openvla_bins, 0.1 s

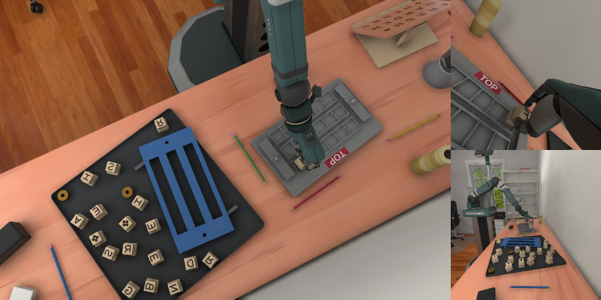R 213 27 1052, -5 38 92, 50 81 -31, 12, tips 15 27 124, 15 65 125, 7 44 70. Base. Camera 1849, 0 -24 -97

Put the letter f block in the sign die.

128 129 132 126 128 126 0 128 128 128 128 128 128 128 128 128 128 128 128
